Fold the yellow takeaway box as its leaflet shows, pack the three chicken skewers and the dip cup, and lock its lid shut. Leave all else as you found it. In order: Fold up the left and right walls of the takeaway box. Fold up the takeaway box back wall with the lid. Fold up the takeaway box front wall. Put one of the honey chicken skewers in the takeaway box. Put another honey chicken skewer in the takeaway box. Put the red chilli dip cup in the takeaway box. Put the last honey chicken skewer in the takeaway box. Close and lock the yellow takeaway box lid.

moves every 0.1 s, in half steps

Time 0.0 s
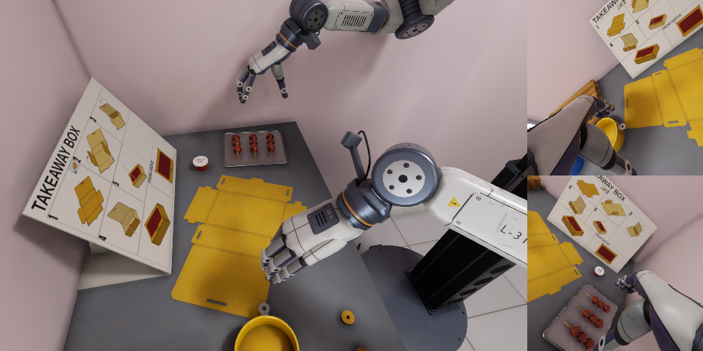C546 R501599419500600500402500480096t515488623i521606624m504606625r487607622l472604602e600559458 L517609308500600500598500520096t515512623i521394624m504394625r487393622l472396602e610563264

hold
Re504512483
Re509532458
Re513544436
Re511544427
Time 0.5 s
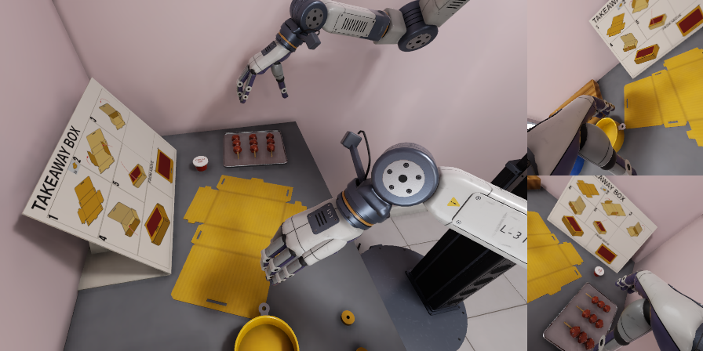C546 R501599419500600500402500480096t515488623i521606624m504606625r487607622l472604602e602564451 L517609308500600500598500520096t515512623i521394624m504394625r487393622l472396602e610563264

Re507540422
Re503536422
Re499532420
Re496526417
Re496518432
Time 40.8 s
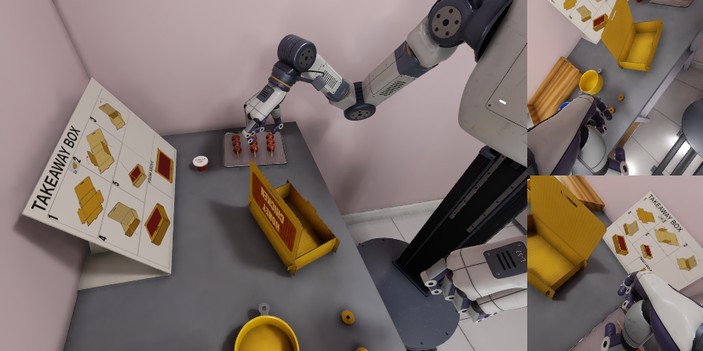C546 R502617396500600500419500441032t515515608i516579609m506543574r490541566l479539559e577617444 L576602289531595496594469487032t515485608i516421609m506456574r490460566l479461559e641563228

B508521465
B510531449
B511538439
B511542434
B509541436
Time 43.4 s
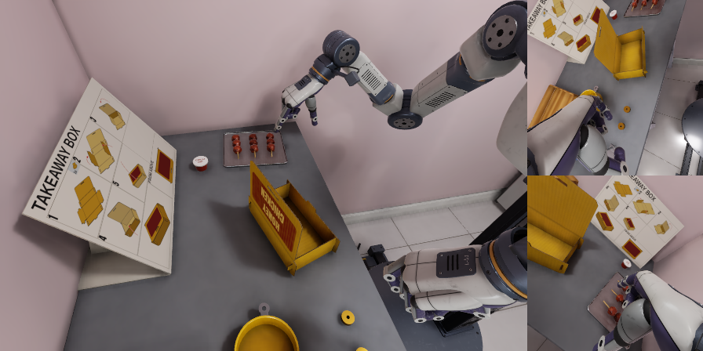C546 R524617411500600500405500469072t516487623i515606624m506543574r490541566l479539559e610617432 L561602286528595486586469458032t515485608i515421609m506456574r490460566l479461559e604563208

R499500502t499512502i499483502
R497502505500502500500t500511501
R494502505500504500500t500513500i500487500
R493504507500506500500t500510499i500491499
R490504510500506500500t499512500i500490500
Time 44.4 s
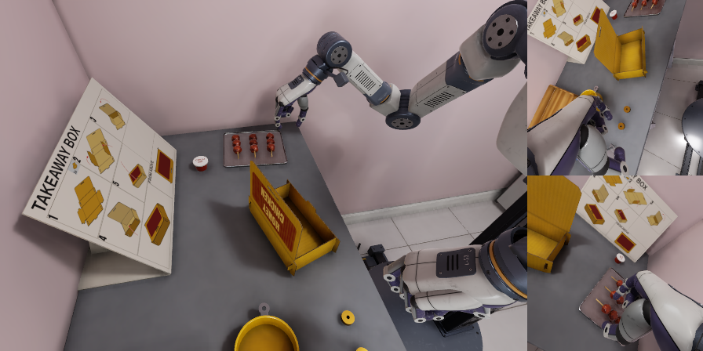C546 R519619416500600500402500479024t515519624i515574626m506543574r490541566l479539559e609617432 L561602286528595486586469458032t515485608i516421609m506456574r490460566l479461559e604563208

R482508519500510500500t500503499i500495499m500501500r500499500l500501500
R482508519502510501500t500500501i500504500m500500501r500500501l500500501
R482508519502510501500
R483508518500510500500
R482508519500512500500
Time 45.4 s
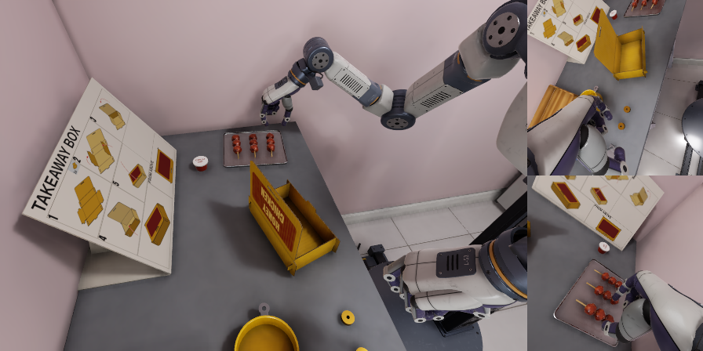C546 R510624425500600500400500495023t515520625i516573625m506543574r490540566l479539560e605616431 L561602286528595486586469458032t515485608i516421609m506456574r490460566l479461559e604563208

R492520509
R494518508500502500500
R493516507
R494512505
R495510504
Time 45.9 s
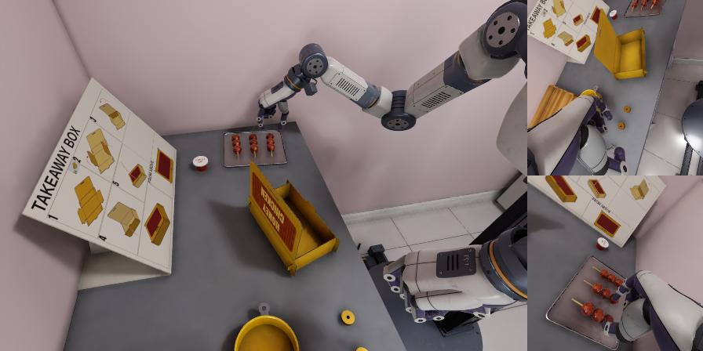C546 R508629427500600500400500496023t515520625i516573625m506543574r490540566l479539560e605617431 L561602286528595486586469458032t515485608i516421609m506456574r490460566l479461559e604563208

R498508503
hold
R499502502
hold
hold
R500502500
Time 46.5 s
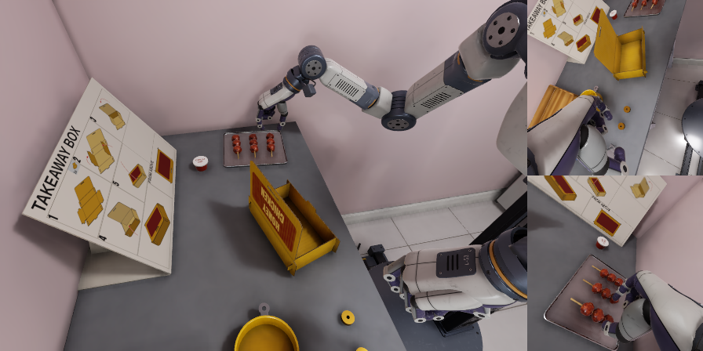C546 R507630428500600500400500496023t515520625i516573625m506543574r490540566l479539560e605617431 L561602286528595486586469458032t515485608i516421609m506456574r490460566l479461559e604563208

R500520500
R503540499500498500500
R503552499
R500552500t500502499i499498500
R500548500t500507499i500497500r500500499l500500499
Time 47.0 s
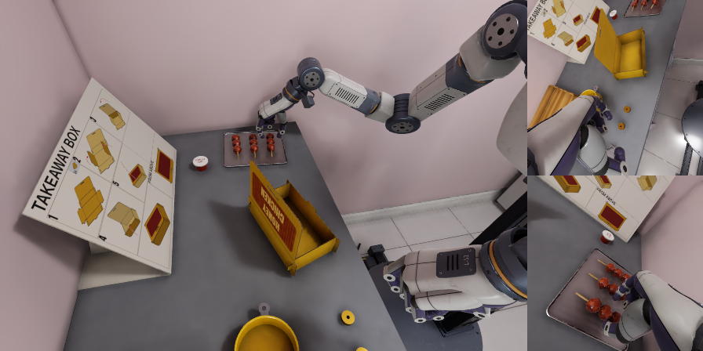C546 R508639428500600500400500495022t515521625i515573625m506543574r490540566l479539560e608619429 L561602286528595486586469458032t515485608i515421609m506456574r490460566l479461559e604563208

R500540500t500502500r499500500l500500499
R500522500t500505499i500497499r500500499
R500508500t500498500i499500500r500500501l500500501
hold
Rt500503501i500498501
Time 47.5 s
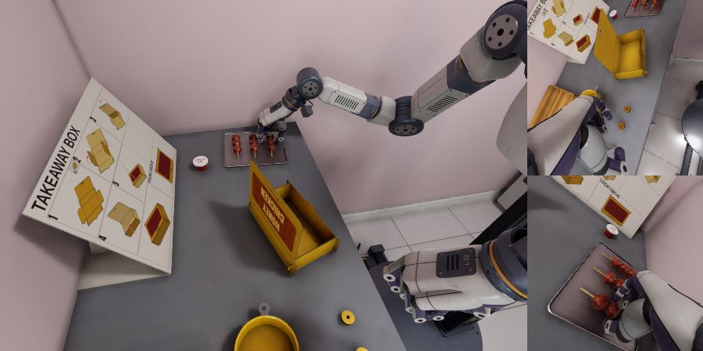C546 R508645428500600500400500495017t515525624i515570625m506543574r490540566l479539560e610620428 L561602286528595486586469458032t515485608i515421609m506456574r490460566l479461559e604563208

Rt500504500
Rt500505500i500496500r500500499
Rt500505500i500495500
Ri500495500
Rt500499500i500499500
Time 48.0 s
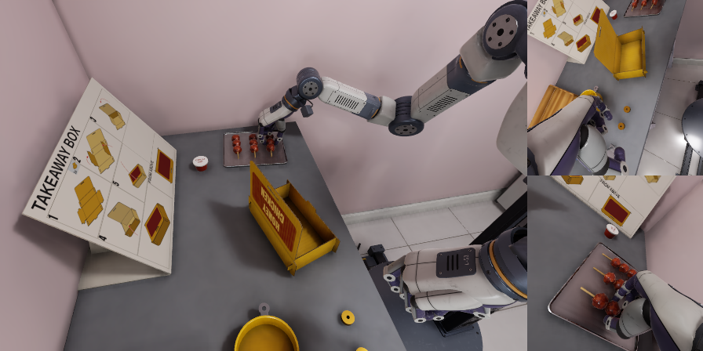C546 R508645428500600500400500495011t515529625i515567626m506543574r490540566l479539560e610620428 L561602286528595486586469458032t515485608i516421609m506456574r490460566l479461559e604563208

Rt500505498i500495498l500500499
Rt501510497i502489497m500500497r500500497l501500497
Rt501515496i502486496
Rm500500497r500500497l501501497
Rt501514496m500500497r500500497l501500497
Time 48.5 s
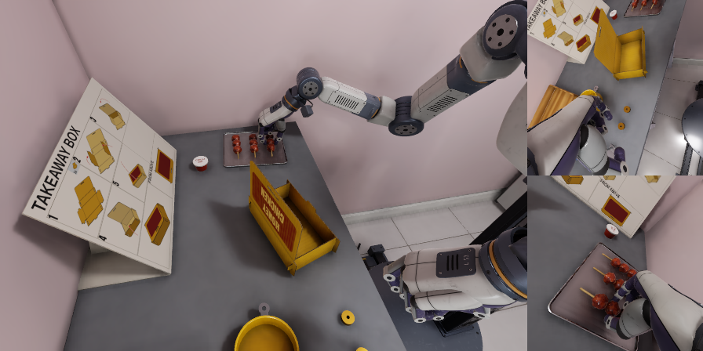C546 R508645428500600500400500495008t515530624i516565625m506543571r490540562l479540557e610620427 L561602286528595486586469458032t515485608i515421609m506456574r490460566l479461559e604563208

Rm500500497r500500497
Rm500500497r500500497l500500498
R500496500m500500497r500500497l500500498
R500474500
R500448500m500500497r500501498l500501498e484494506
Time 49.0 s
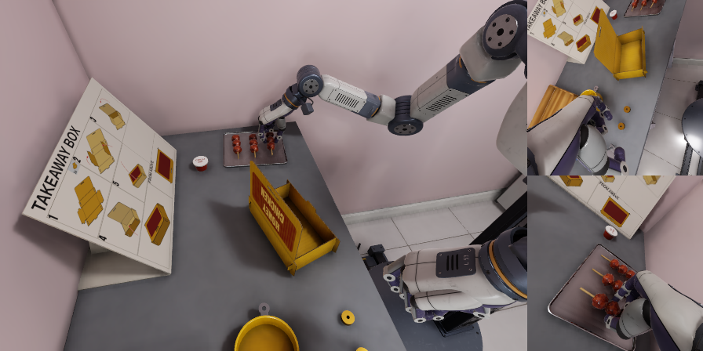C546 R508643428500600500400500495008t515531624i515565625m506543566r491540559l479539553e610619428 L561602286528595486586469458032t515485608i516421609m506456574r490460566l479461559e604563208

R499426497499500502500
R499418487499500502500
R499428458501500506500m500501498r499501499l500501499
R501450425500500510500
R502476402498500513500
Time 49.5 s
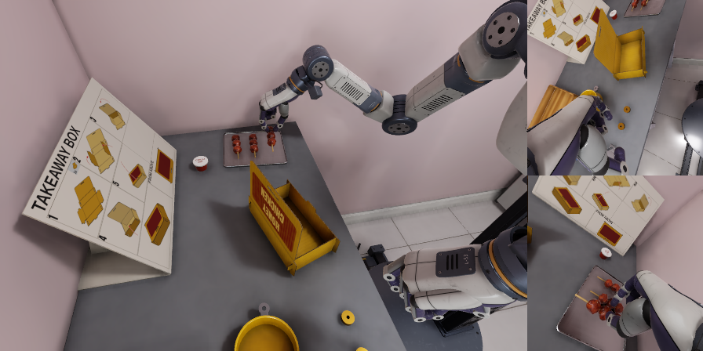C546 R508625417494600500400494495000t516539622i517556623m506544563r490542557l478541552e605619428 L561602286528595486585469458032t515485608i516421609m506456574r490460566l479461559e604563208

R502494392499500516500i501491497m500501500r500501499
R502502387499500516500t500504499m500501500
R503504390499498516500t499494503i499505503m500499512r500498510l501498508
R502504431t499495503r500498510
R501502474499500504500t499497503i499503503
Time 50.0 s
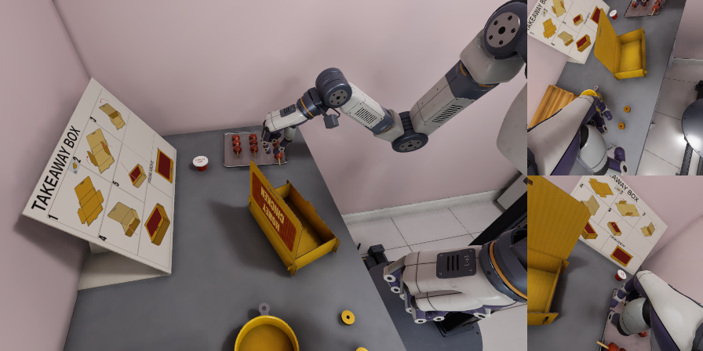C546 R508625393483598499402483494000t515537624i516559625m506543573r490540565l479539559e608625415 L561602286528595486585469458032t515485608i515421609m506456574r490460566l479461559e604563208

Rt500502501i500498501l500500502
Rt500504500i500496500
R500500500t500505500i501494500
R500500500t500495500i500502500
R502500508499500497500t500480500i499518500
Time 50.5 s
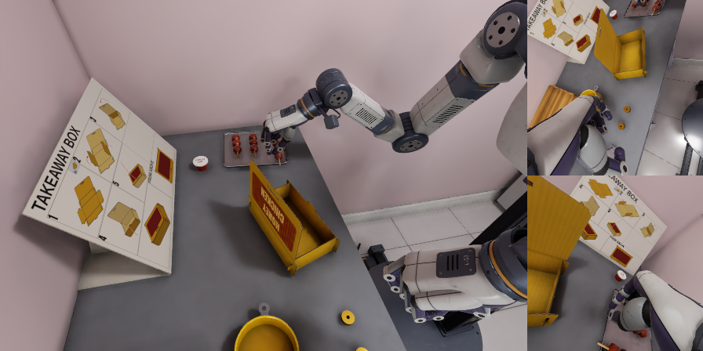C546 R508625393482598499402482495000t515538624i516556626m506544574r490540566l479539560e608625414 L561602286528595486586469458032t515485608i516421609m506456574r490460566l479461559e604563208

R504504519500498493500t500480500
R505506532501498488500
R507508543502498487500
R509508550501498484500
R511510554501496481500
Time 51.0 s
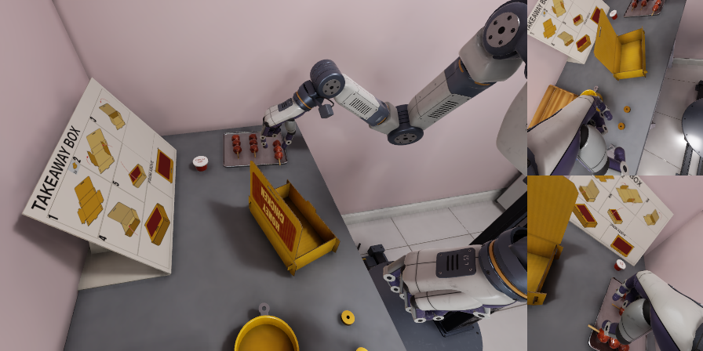C546 R510627403494600500400494493023t515520624i515573626m506544575r490540566l479539560e606622420 L561602286528595486586469458032t515485608i515421609m506456574r490460566l479461559e604563208

R509510557502496480500
R509510557502496480500
R508508549500498483500
R506506541500498486500
R506506531501498488500
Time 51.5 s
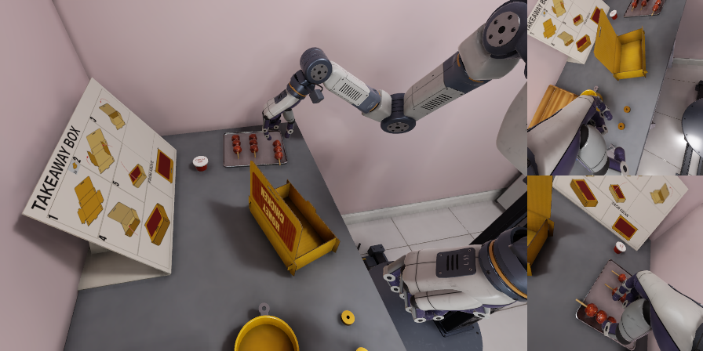C546 R513629416509600501401509490023t515520624i515573626m506544575r490540566l479539560e603618428 L561602286528595486586469458032t515485608i516421609m506456574r490460566l479461559e604563208

R504504522501498491500
R502502511
hold
hold
R501520498500502500500
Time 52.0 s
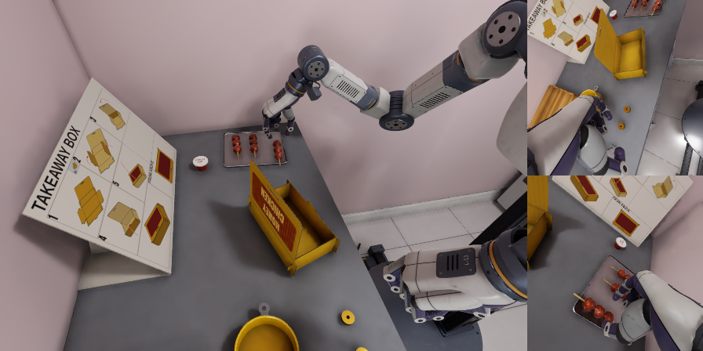C546 R513630418512599501401512489023t515520624i515573626m506544575r490540566l479539560e603617430 L561602286528595486586469458032t515485608i515421609m506456574r490460566l479461559e604563208

R501542498500504500500
R501554498500504500500
R501552498t500501500i500497500
R501548498500502500500t501506499i501493499m500500499r500500499l500500499
R500540500t500501500i500498500r500501500l500499500
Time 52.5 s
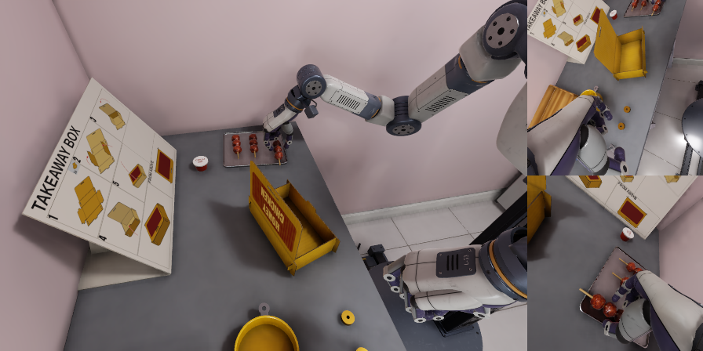C546 R513643418513599501401513492018t515523624i516569625m506544574r490540566l479539559e607619427 L561602286528595486586469458032t515485608i515421609m506456574r490460566l479461559e604563208

R500524500t500501500m499500500r500500501l500500501
Ri499502500m500500501r500500501l500500501
hold
Rt500504500i500495500
Rt500505500i500496500
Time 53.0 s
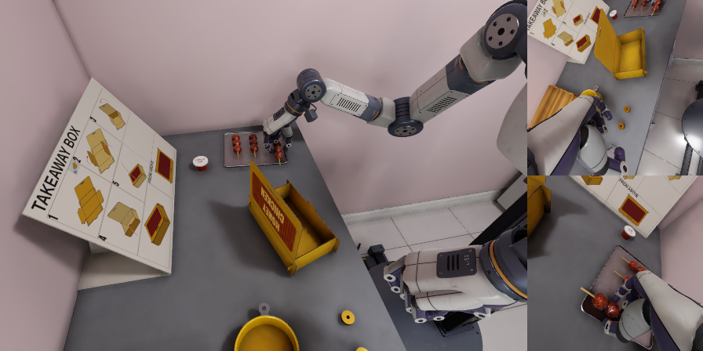C546 R513644418512599501401512492018t515523624i515569625m506543575r490540567l478539560e608620427 L561602286528595486586469458032t515485608i515421609m506456574r490460566l479461559e604563208

Ri500495500
Rt500504500i500495500
Rt500504500i500495500
Rt500501499i500498499
Rt500506498i501493497m500500498r500500498l500500498
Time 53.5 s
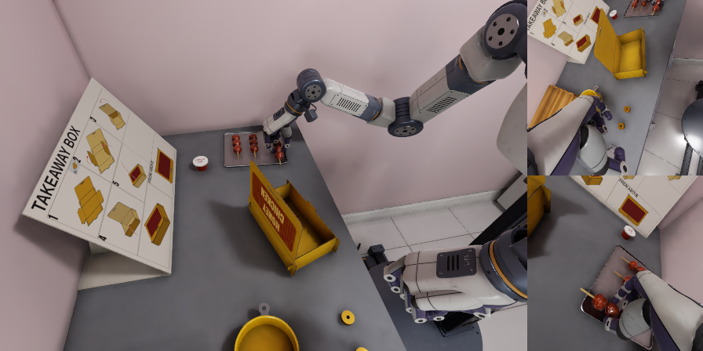C546 R513644418512599501401512492011t515527624i515565625m506544575r490540566l478539560e608620427 L561602286528595486586469458032t515485608i516421609m506456574r490460566l479461559e604563208

Rt501512497i502488496m500500497r500500497l501500497
Rt501514496i502487496r500500497
Rm500500497r500500497l501501497
Rm500500497r500500497
Rt501512497m500500497r500500497l501500498
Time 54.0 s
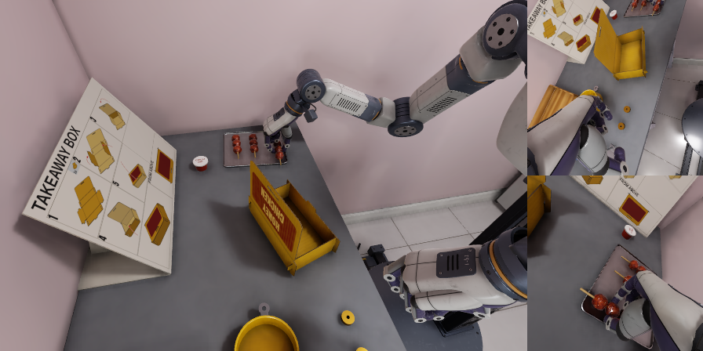C546 R513645418512599501401512492009t515529624i515563625m507544570r490540562l479540556e608620427 L561602286528595486586469458032t515485608i516421609m506456574r490460566l479461559e604563208

Rm500500497r500500497l500500498
R500496500
R500474500m500500497r500501497l500500498
R498448499
R498424496501500503500m500500497r500501498l500501498
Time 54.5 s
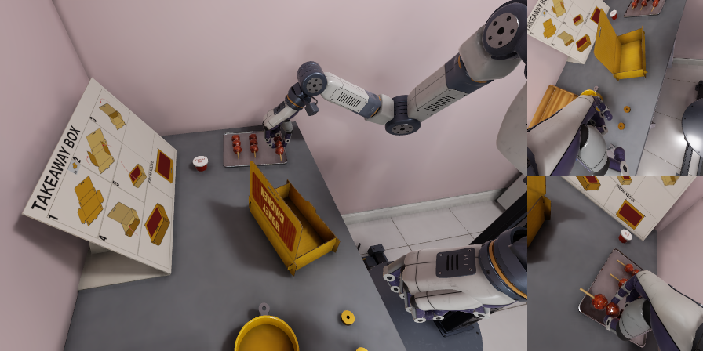C546 R513638418512599501401512492009t515529624i515563625m507544566r490541558l479540553e607619428 L561602286528595486586469458032t515485608i516421609m506456574r490460566l479461559e604563208

R497418486
R497432454499500509500e474502485
R496454422499500516500m500501498r499501499l500501499
R495478397499502523500
R492492388499502526500
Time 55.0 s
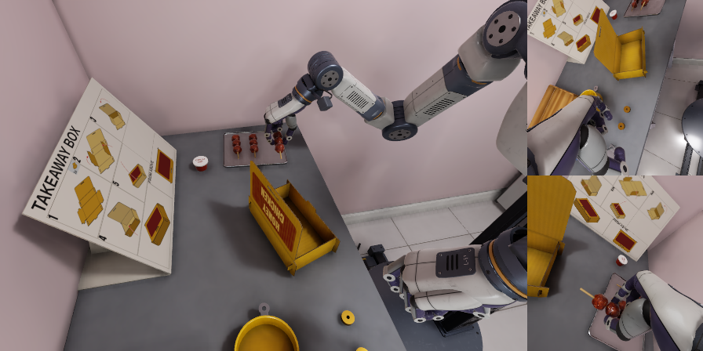C546 R512625400499600500400499493010t515529624i515563625m507545563r490542556l478542551e603620423 L561602286528595486585469458032t515485608i516421609m506456574r490460566l479461559e604563208

R493504386499500526500
R493504386499500526500
R493506386497500525500
R494504385497500525500
R493506386499502526500e513512456
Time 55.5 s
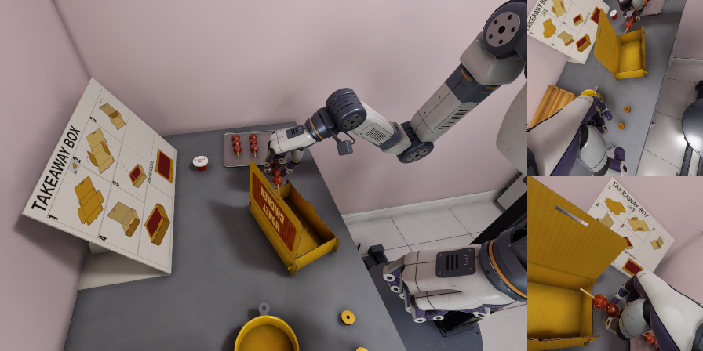C546 R510625370476597499403476494010t515529624i515563625m507545563r490542556l478542551e608627406 L561602286528595486585469458032t515485608i516421609m506456574r490460566l479461559e603563208

R494504392499502526500e503504478
R496504410498500520500e497500491
R495504436497500515500e497502486
R497502466
hold
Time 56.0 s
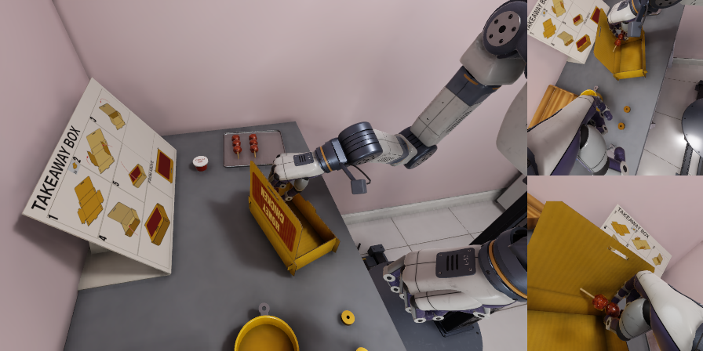C546 R508626353463593498407463495010t515529624i515563625m507545563r490542556l478542551e608628401 L561602286528595486585469458032t515485608i515421609m506456574r490460566l479461559e604563208

hold
hold
hold
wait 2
R499502502
hold
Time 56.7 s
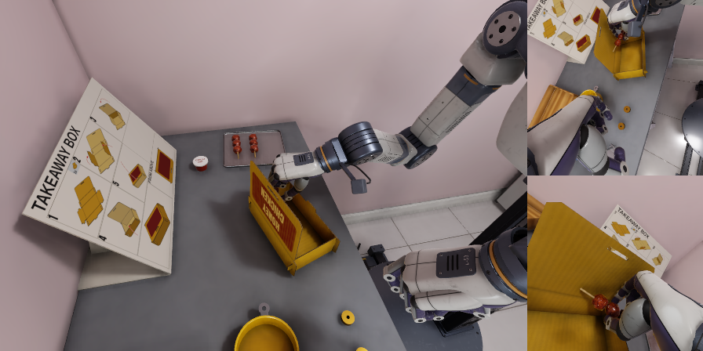C546 R508626353463593498407463495010t515529624i515563625m507545563r490542556l478542551e608628401 L561602286528595486586469458032t515485608i515421609m506456574r490460566l479461559e604563208

hold
hold
R502516501
R501534503
R499546502
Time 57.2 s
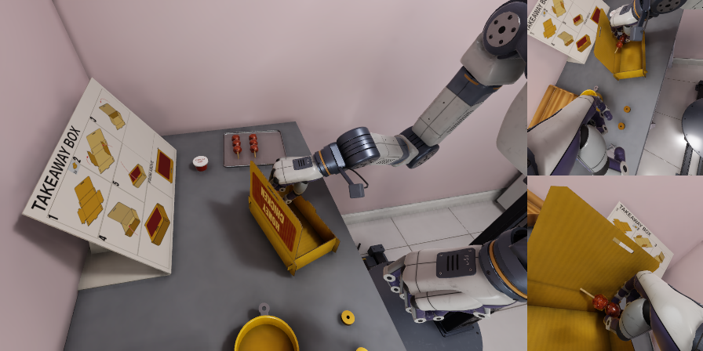C546 R508631354463593498407463495010t515529624i515563625m507545563r490542556l478542551e609628402 L561602286528595486586469458032t515485608i516421609m506456574r490460566l479461559e604563208

R500546500
R500544500
R500544500
R500542500
R501534498t501510498i501491498r500501499e506498516
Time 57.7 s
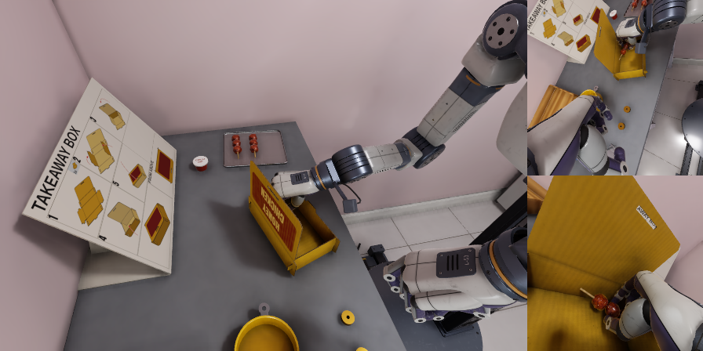C546 R508642354463593498407463495010t515529624i515563625m507545563r490542556l478542551e614629402 L561602286528595486586469458032t515485608i515421609m506456574r490460566l479461559e604563208

R500520500t500503499i500497499r500501500e498496518
Rt500499500i500501500r500499500e498498511
Rt500497500i500503500r500499500
Rt500497500
hold
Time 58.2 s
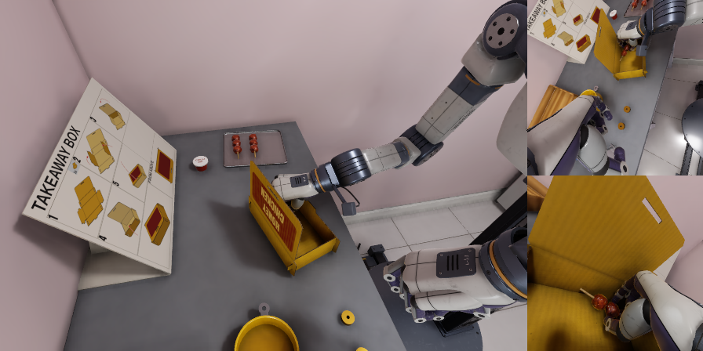C546 R508644354463593498407463495013t515527624i515567625m507545563r490542556l478542551e613628404 L561602286528595486586469458032t515485608i515421609m506456574r490460566l479461559e604563208

hold
Rt500498500
Rt500497500
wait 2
R500476500
R500446500t500498501
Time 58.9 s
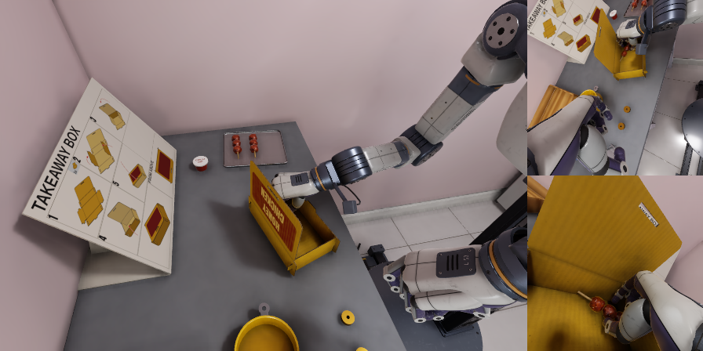C546 R508640354463593498407463495016t515524624i515567625m507545563r490542556l478542551e613628404 L561602286528595486586469458032t515485608i515421609m506456574r490460566l479461559e604563208

R501420503i500501500m500499503r500499502l500499502
R498416511t500496500i500505500m500499506r500499506l500499503
R489432544502500494500t500497500i500506500r500499505l501497504
R482456580502498487500m499500506l501499505
R479480605500498483500m499500506r500500502e467472577
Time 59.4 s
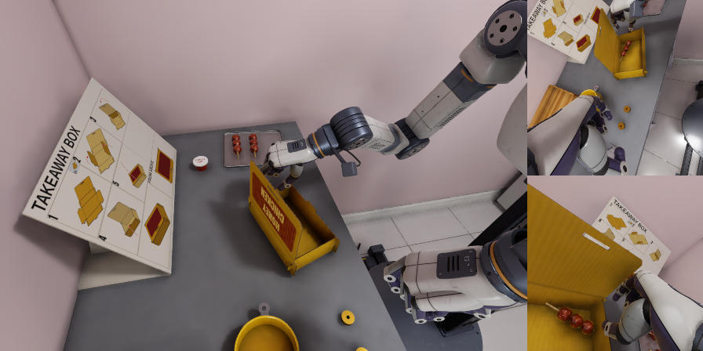C546 R506624365468595498405468494022t515521624i515573625m506544570r490540562l479539556e605626409 L561602286528595487586469458032t515485608i516421609m506456574r490460566l479461559e604563208

R477490615501498481500r500500502l500500503
R477496615501498481500r500500502
R476494612501498481500m500500501r500500502l500500502
R475494614501498481500r500500502
R475496614501498481500m500500501r500500502
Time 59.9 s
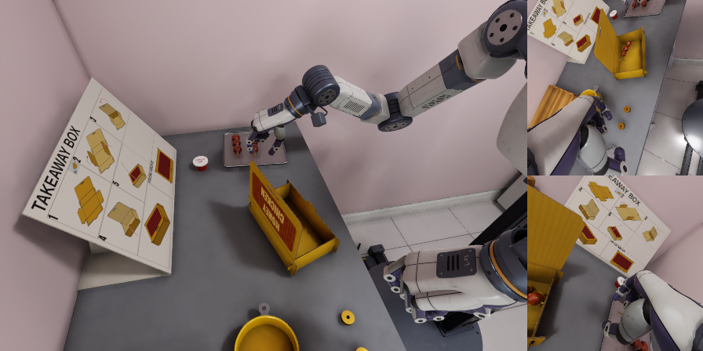C546 R500623391483599499402483492023t515521624i515573625m506543574r490540565l478539559e598616428 L561602286528595486586469458032t515485608i516421609m506456574r490460566l479461559e604563208

R476498617502498482500
R477498615502498482500
R477506611501500484500
R480518603500500486500
R487532576501500491500
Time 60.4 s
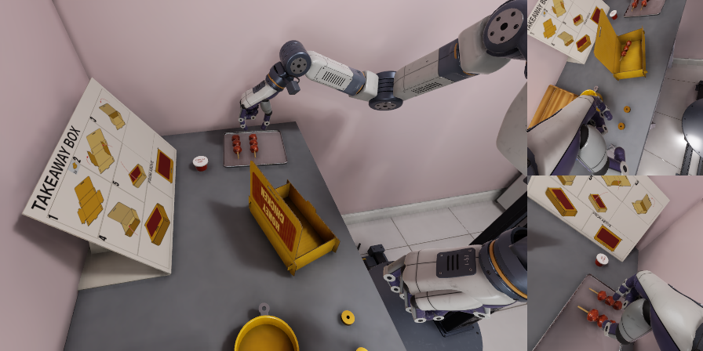C546 R494625423500600499400500491023t515521624i515573625m506543574r490540566l478539560e594606441 L561602286528595486586469458032t515485608i516421609m506456574r490460566l479461559e604563208

R492538548
R496528519
R498512506
hold
hold
hold
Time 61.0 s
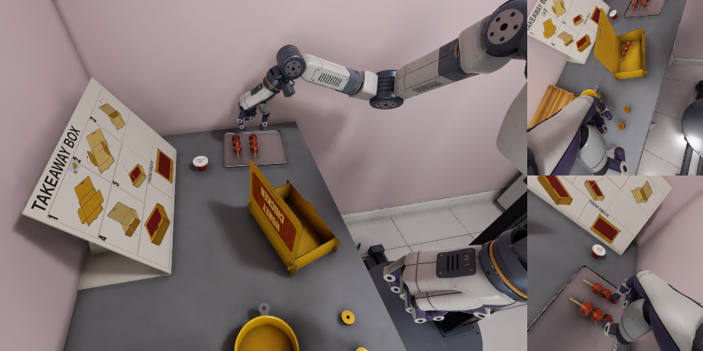C546 R493630427500600500400500491023t515521624i515573625m506543574r490540566l478539560e595606442 L561602286528595486586469458032t515485608i516421609m506456574r490460566l479461559e604563208

hold
R501498498
hold
hold
R500500500
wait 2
R501520498
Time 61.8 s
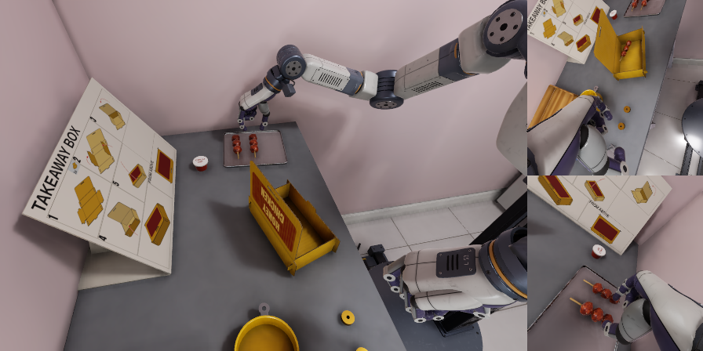C546 R494630427500600500400500491023t515521624i515573625m506543574r490540566l478539560e595606442 L561602286528595486586469458032t515485608i515421609m506456574r490460566l479461559e604563208

R499542497
R500554500
R500552500t500502500i500497500
R500548500t500504500
R500540500t500502500
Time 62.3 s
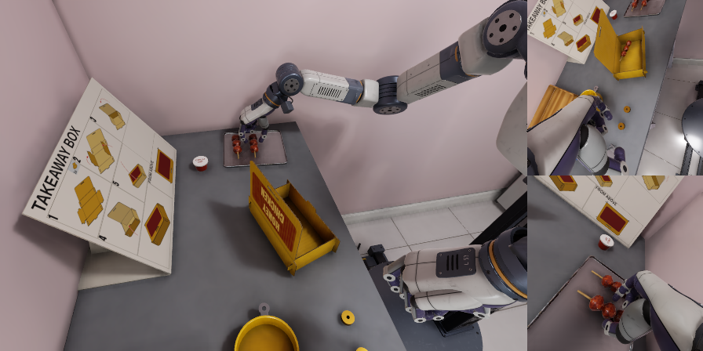C546 R494643426500600500400500491019t515523624i515571625m506543574r490540566l478539560e598609439 L561602286528595486586469458032t515485608i516421609m506456574r490460566l479461559e604563208

R500522500t500505500i500496500m500500499
R500510500t500499500i500501500m500501500
Rt500504499i500496499l501500499
Rt500503500i500496500m500500501l501500500
Ri499497500
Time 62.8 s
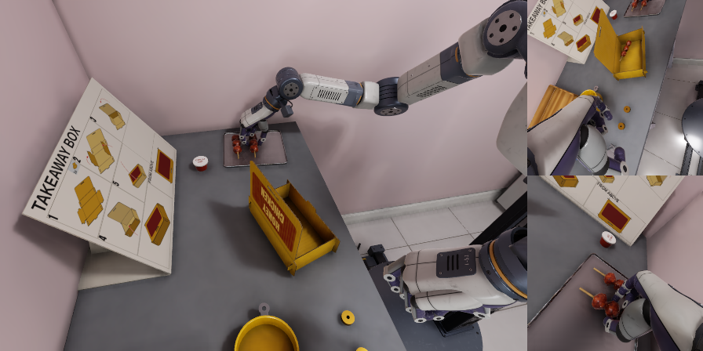C546 R494645426500600500400500491014t515527624i516568625m506544574r490540566l479539559e598610438 L561602286528595486586469458032t515485608i516421609m506456574r490460566l479461559e604563208

Rt500502501i500498501
Rt500503500i500497500
R500500500t500504500i500496500
Rt500499500i500497500
Rt500505499i500495499m500500499
Rt501511497i501490497m500500497r500500497l500500498
Rt501515496i502486496
Ri502487496m500500497r500500497l501500497
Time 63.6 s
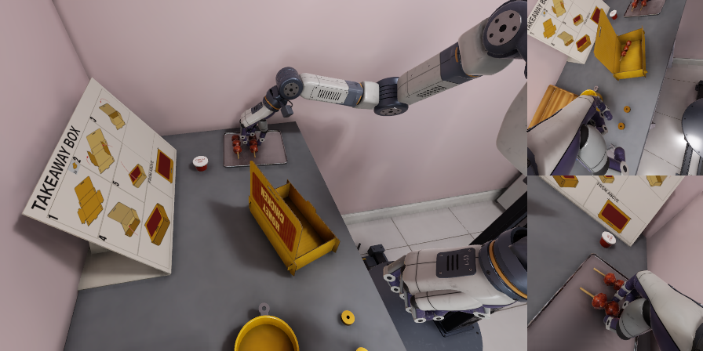C546 R493645426500600500400500491010t515529624i515565625m506543572r490540564l479539558e598610438 L561602286528595486586469458032t515485608i516421609m506456574r490460566l479461559e604563208

Rt501514496i502487496m500500497r500500497
Rm500500497l501500498
Rm500500497r500500497l500500498
R500496500
R500476500i502487496m500500497r500501497l500500498
